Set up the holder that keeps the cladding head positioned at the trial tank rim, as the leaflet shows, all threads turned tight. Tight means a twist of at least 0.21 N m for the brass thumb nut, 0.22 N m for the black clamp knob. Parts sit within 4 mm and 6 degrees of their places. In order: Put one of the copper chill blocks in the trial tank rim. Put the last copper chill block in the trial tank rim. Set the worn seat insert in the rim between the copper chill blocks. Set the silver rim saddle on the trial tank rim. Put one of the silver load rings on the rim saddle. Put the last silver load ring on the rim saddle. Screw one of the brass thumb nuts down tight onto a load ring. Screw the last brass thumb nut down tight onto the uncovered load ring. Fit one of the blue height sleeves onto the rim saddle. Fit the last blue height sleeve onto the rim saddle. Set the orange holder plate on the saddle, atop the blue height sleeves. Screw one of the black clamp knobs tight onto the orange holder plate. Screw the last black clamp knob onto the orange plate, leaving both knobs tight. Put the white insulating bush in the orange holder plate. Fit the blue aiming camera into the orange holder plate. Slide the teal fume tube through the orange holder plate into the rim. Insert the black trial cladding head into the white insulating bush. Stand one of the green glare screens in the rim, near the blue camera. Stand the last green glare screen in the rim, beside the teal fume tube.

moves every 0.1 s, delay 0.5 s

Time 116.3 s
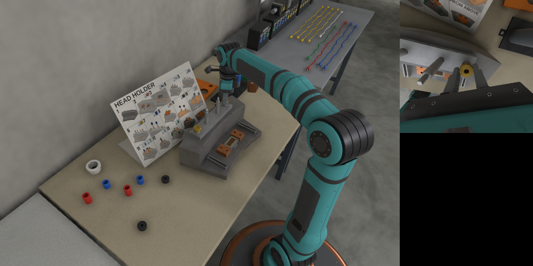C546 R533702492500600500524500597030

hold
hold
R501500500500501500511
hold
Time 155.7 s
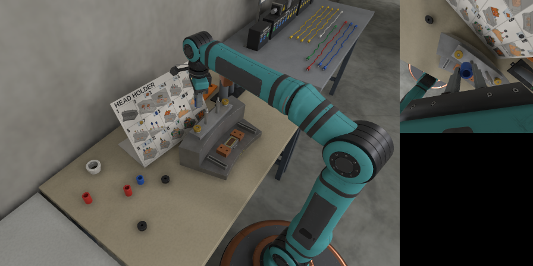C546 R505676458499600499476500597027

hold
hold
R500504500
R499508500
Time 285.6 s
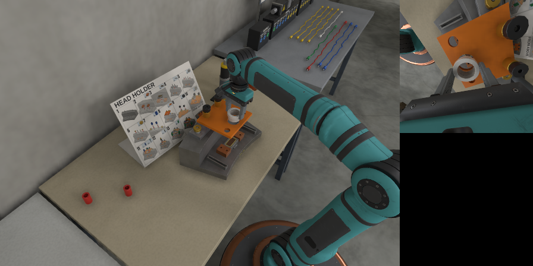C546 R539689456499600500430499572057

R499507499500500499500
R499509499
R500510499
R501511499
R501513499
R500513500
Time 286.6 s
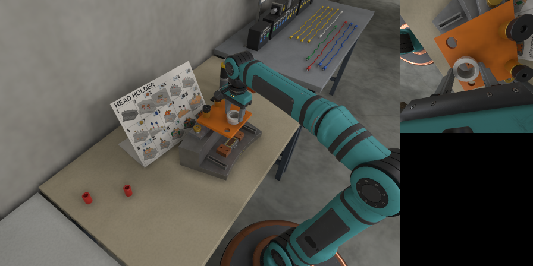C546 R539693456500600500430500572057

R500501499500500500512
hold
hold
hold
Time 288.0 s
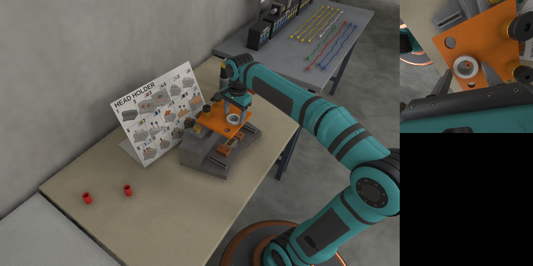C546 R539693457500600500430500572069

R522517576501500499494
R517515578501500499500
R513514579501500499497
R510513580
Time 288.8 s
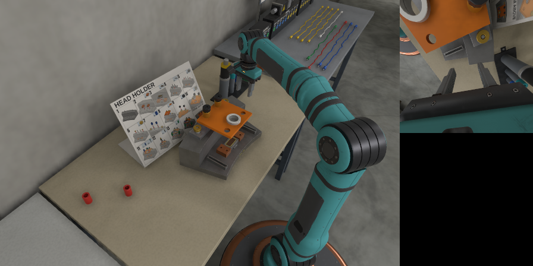C546 R553691495500600500430500572052

R502515580
R501519577
R501523573
R501527560
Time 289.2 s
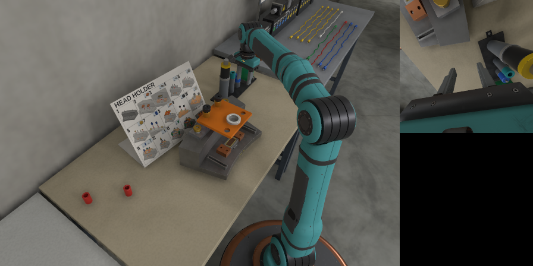C546 R556695523500600499430501572049

R501529545
R500526526
R500519512
R500511503
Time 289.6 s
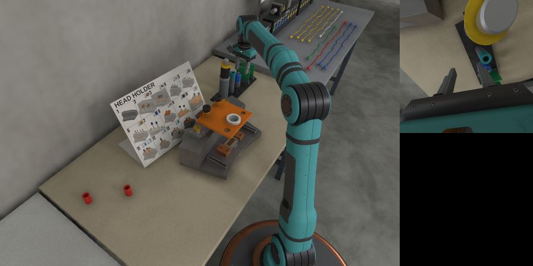C546 R557700551500600500430501572049

R500504500
hold
hold
hold
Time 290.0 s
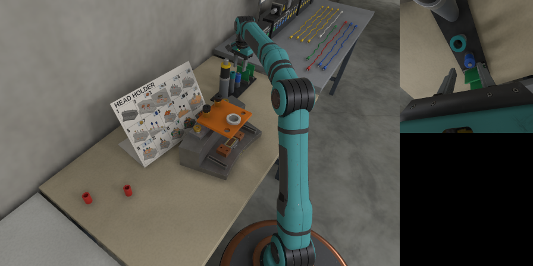C546 R558710569500600500430500572049

hold
hold
R499498499
hold
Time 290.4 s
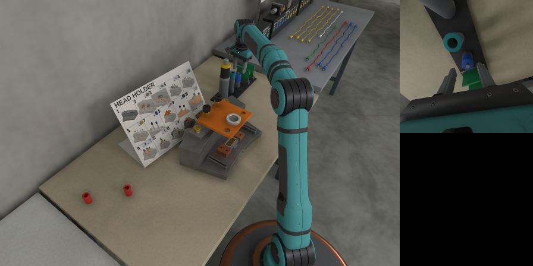C546 R558713570500600500430500572049

hold
R499506500
R498513501500500501500
R499523501
R499526500
R500524499
R500517498
hold
R500503499500500500460
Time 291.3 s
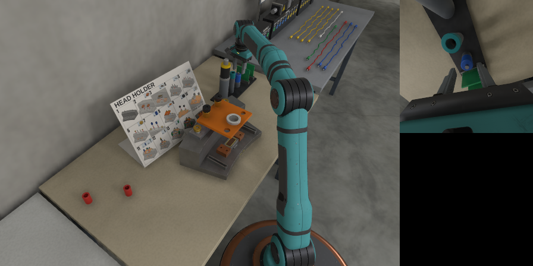C546 R557715570500600500430500572049

R499499499500500500460
R499499499500500500464
hold
R500497499
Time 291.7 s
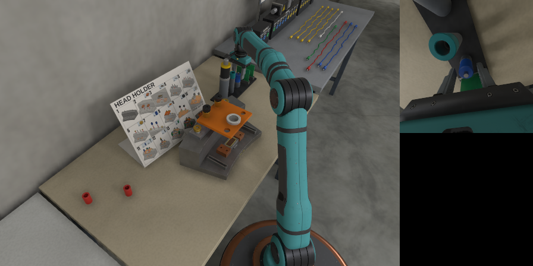C546 R557724571499600500430500572049

R500491499
R500483499
R500470499
R499459498
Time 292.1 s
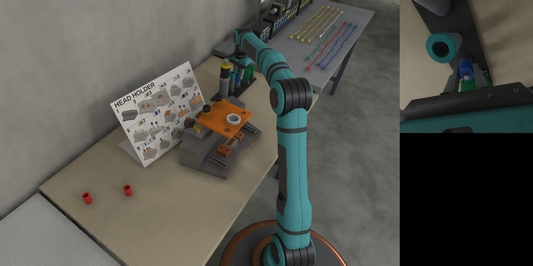C546 R557725571500600500430500572031

R499446495
R498437489
R495432477
R492431463
R489439448
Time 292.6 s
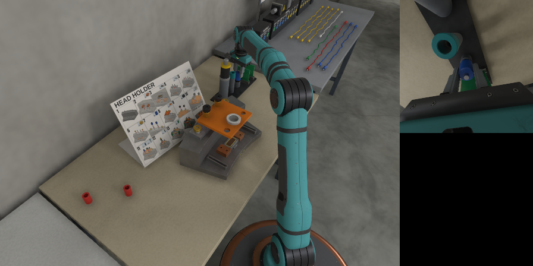C546 R557720571499600500430500572031

R487449436
R485463427
R484473421
R483481418
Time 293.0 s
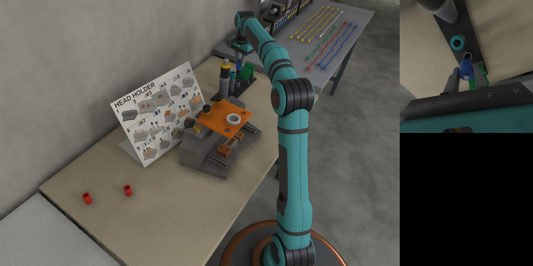C546 R557701568499600500430500572031

R483486417
R483488418
R484489417
R484490417
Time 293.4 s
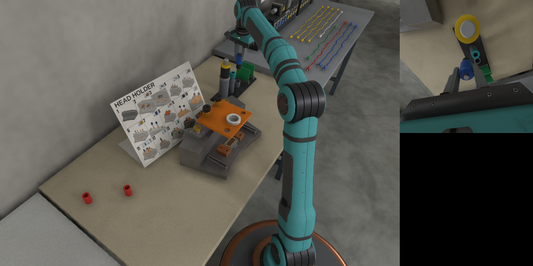C546 R553683548499600500430499572031

R484490417
R483490417
R483490417499500500500
R483491417
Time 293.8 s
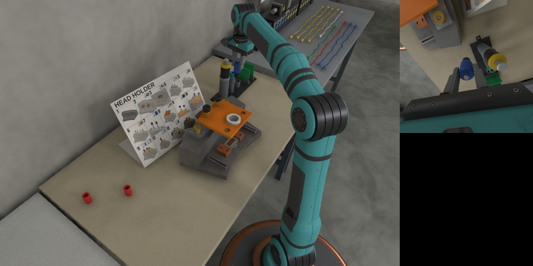C546 R547677520500600500430499572031

R484493417
R484497418
R484503421
R486511432
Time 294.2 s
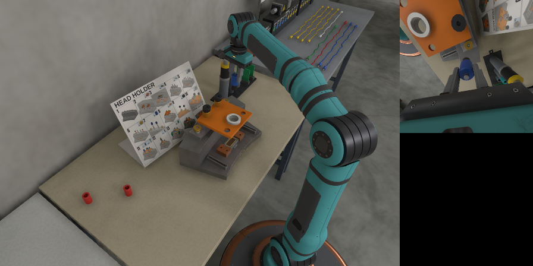C546 R541674491500600501430499572031

R489518447
R494520467
R497518484
R499511494
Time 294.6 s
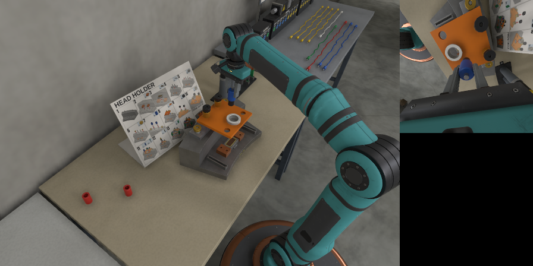C546 R535672463500600500430500572031

R500505498
hold
R500499499
hold
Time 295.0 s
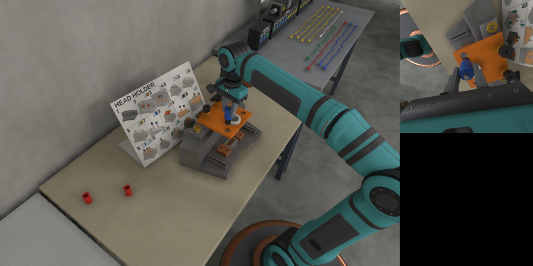C546 R532678443500600500430500572031

hold
hold
hold
R501499500
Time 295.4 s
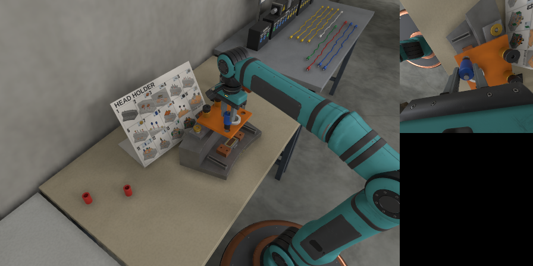C546 R531681442500600500430500572031

hold
hold
R501499499
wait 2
R501503499
R501506498
R501509498
R501509498
R501510499
R501511499
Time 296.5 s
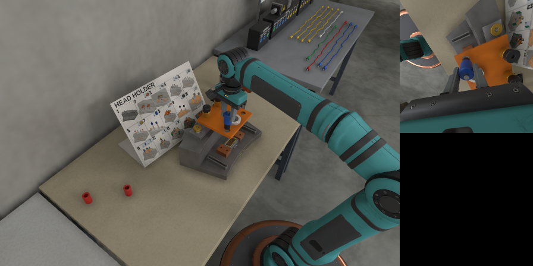C546 R531681442500600500430500572031

R501514499
R501516499
R501514499
R500510499
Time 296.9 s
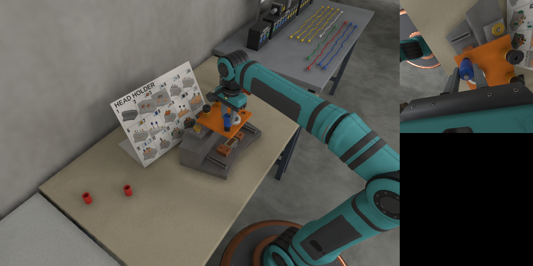C546 R531684442500600500430500572031

R500506499
hold
hold
R501501499500500499511
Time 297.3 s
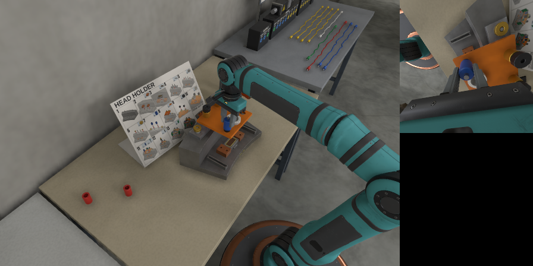C546 R531689442500600500430500572031

hold
hold
hold
R500498499
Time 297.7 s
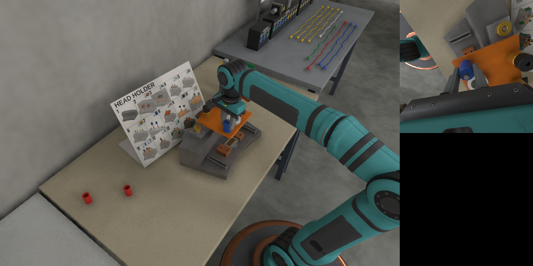C546 R531691442500600500430500572031

R500492500
R500484500
R501469502
R502455505500501501500
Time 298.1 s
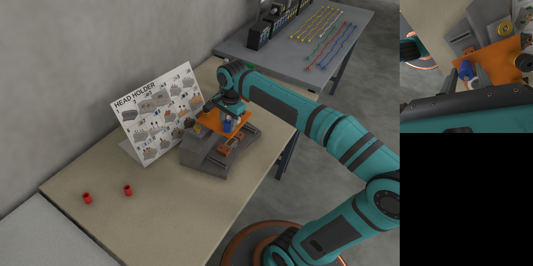C546 R532692442500600500430500572042

R503442513500502500500
R504436524500503500500
R506442540500503500500
R508453554500504500500
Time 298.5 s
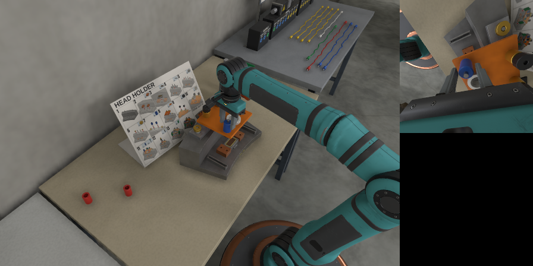C546 R531689442501600500430501572042

R510470565500506500500
R511485572500507500503
R512499576500507500500
R512508577500506500504
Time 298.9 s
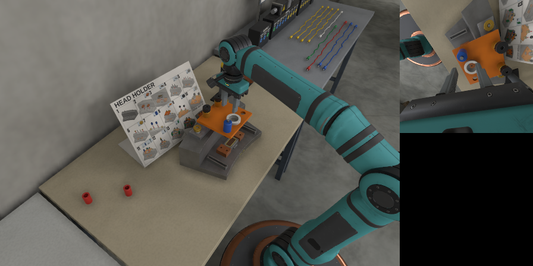C546 R532670448500600500432500573042

R512514577501507499500
R512516576501507499500
R512517576501507500500
R512517576501507500500
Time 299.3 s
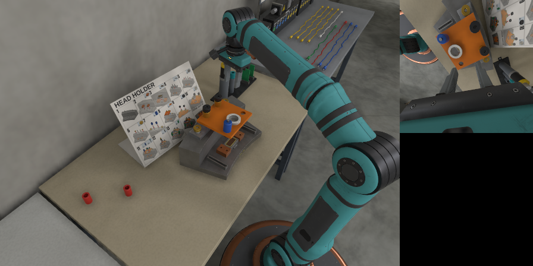C546 R535660470500600500437500578045

R512518576501507500500
R512518576501507500500
R512521575501506500500
R511525573500506500500
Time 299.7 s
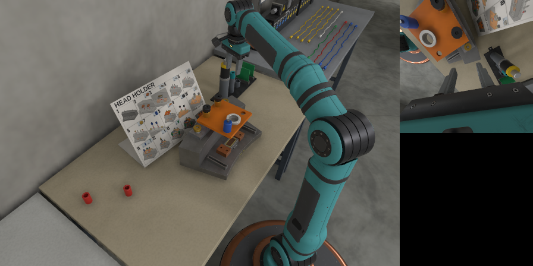C546 R539664496500600500444500583046

R511532570500506500500
R510540565501506500500
R509548555501505500500
R506554544501504500500
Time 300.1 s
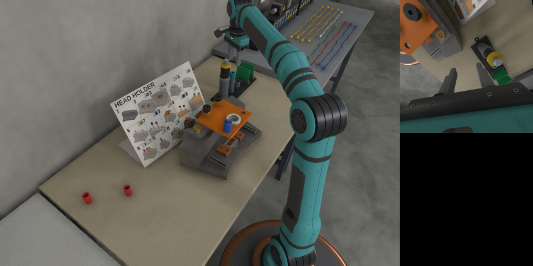C546 R543670523500600500451500587046

R504553529
R503548517
R501534507501501499500
R500523502
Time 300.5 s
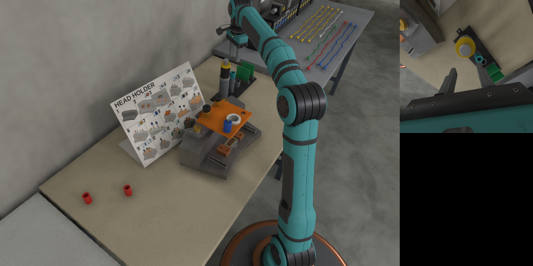C546 R547682547500600499457500590046

R499512500
R500505499
hold
hold
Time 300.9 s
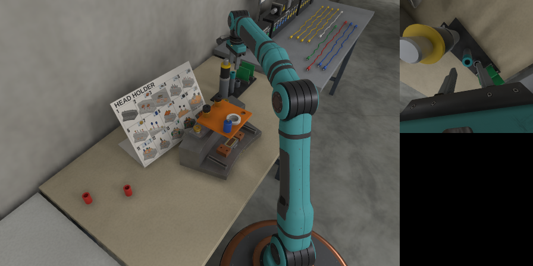C546 R548700557500600500459500591046

hold
R499504499500500501500
R499509499
R499515499
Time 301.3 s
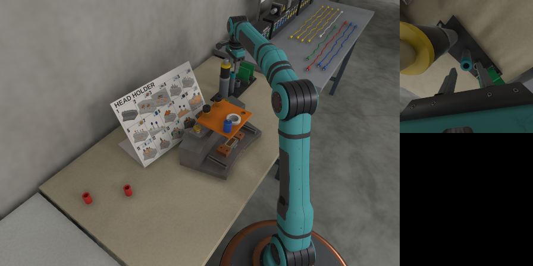C546 R548705558500600500460500592046

R500518499
R500517499
R500512499
R500506499
R500502498500500500460
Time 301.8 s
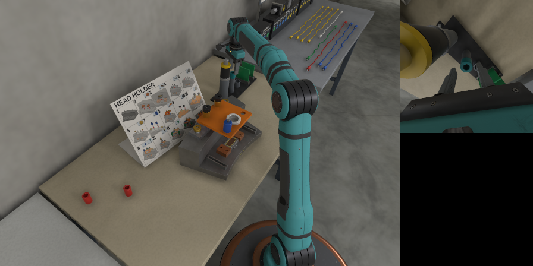C546 R548707558500600500460500592046

R500499498500500500460
R500498499500500500461
hold
R500497499
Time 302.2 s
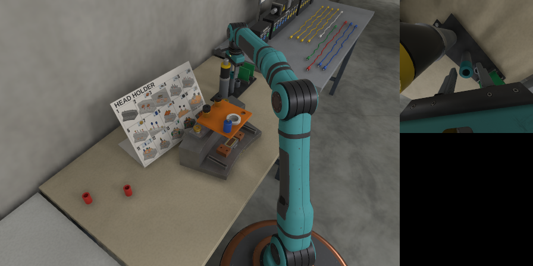C546 R548712558499600500460500592046

R500492499
R500484499
R500472499
R500462499
R500455499
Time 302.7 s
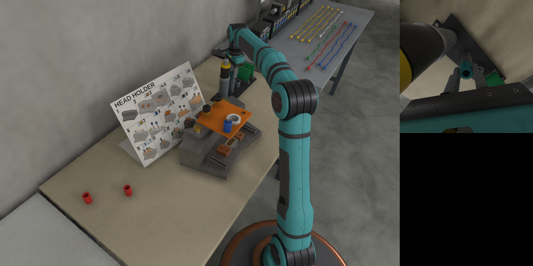C546 R548713558499600500460500592029

R500454499
R500454499
R500453496
R500450486
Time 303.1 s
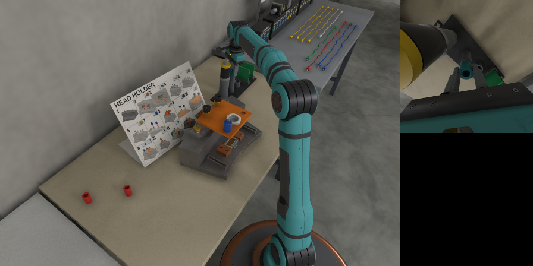C546 R548709558499600500460500592029

R500448473
R500450454
R501455439
R501462428
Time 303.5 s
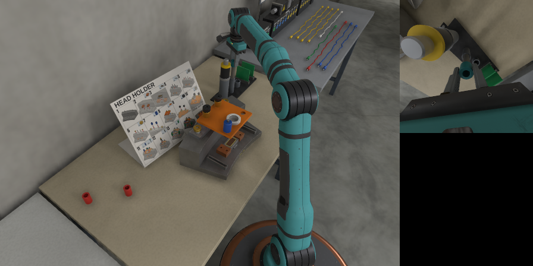C546 R548694558500600500460500592029

R501468424
R501473422
R501477421
R502478420
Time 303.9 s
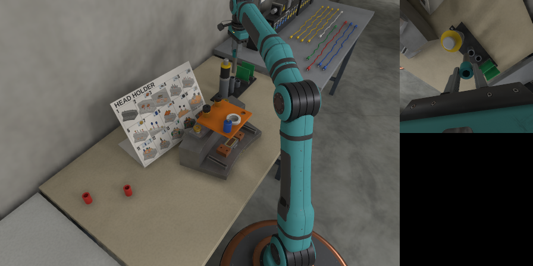C546 R548677550499600500460500592029

R502480419
R501483419
R502487419
R502496422
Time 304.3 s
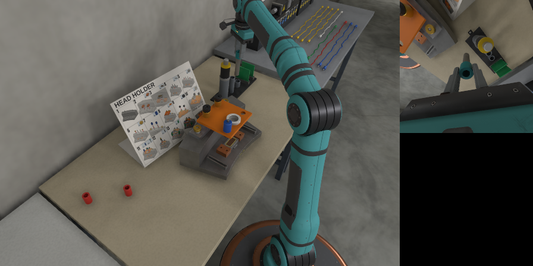C546 R549665525499600500460499592029

R502505427
R501518443
R500527460
R500528479
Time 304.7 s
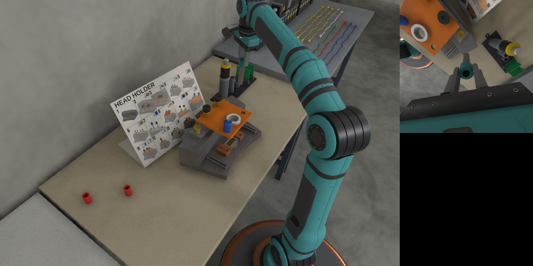C546 R549659497500600500460499592029

R500521490
R501511496
R501504498
hold
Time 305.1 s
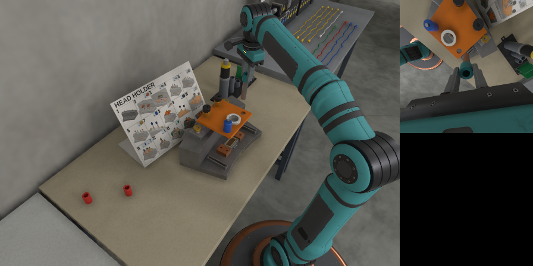C546 R550660472500600501460499592029

hold
R501503499
R501507498500499499500
R501510498
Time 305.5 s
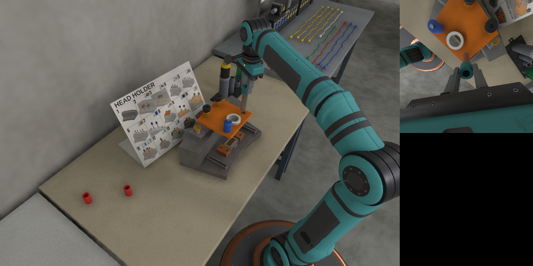C546 R549668467500600500460500592029

R500510498
R500512499
R500514499
R500518499
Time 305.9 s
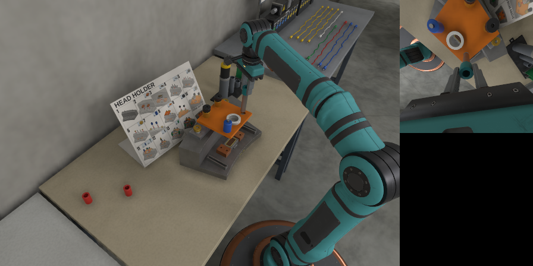C546 R550670467500600500460500592029

R500522499
R501524499
R501524499
R501525499
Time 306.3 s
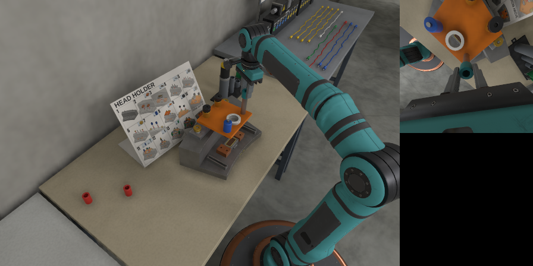C546 R550674467501600500459500591029

R500525499
R500524499
R500521499
R500517499
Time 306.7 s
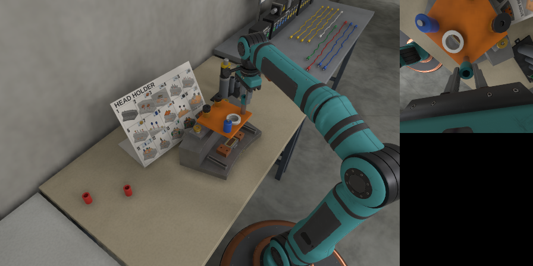C546 R550682467501600500459500591029

R500512499
R500507499
hold
hold
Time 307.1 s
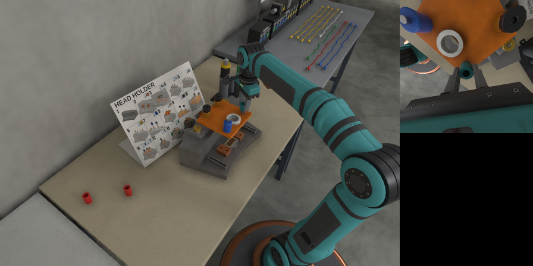C546 R550691467501600500459500591029

R500501498500500500511
hold
hold
hold
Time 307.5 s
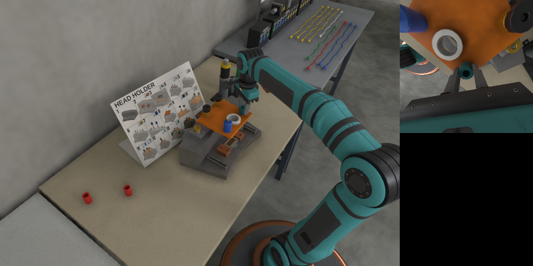C546 R550695467500600500459500591029

R501498500
R501492500
R500483500
R499467504
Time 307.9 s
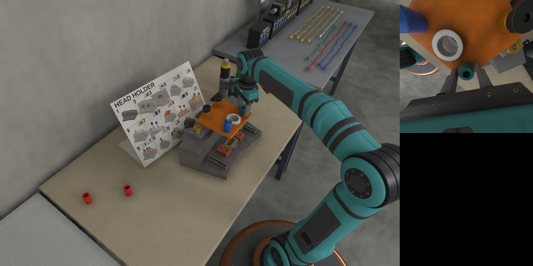C546 R550695467500600500459500591040

R498453511
R496444527
R493444542
R490453558
R487466569
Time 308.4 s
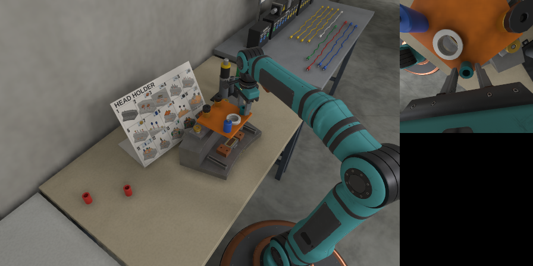C546 R550693467500600500459500591040

R486479576
R486489579
R486496580
R486500580
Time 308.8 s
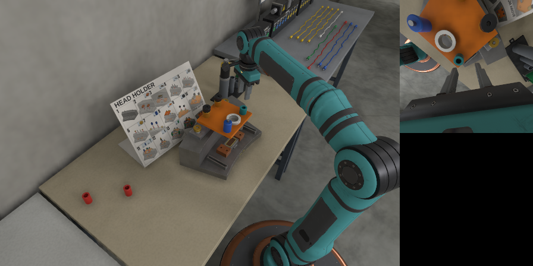C546 R548676475500600500459500591040

R486505579
R487509576
R489515565
R491519552501499500500
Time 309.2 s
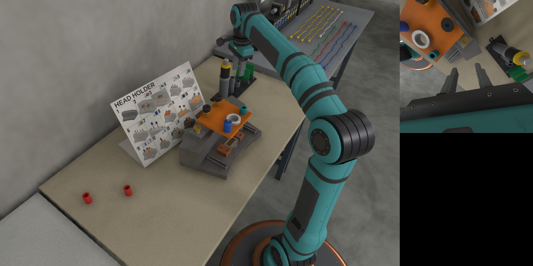C546 R544667500500600500459501591040

R494519532
R497516516
R499510505
R500504500
